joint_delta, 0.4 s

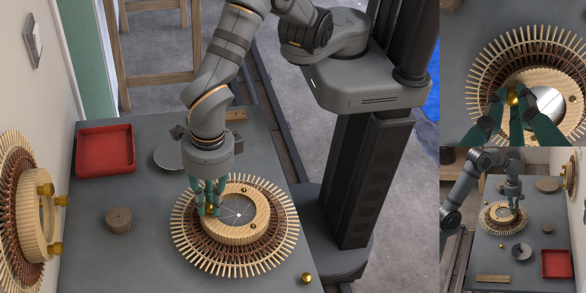R joints -32 -16 41 93 -15 54 -136, 466 385 102, 0 0 -100, -18 -98 0, 20. Torso joints 779. Camera 544 1011 886, -12 -71 -69, -99 16 0

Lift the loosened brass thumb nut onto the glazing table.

R503497492496496514468491
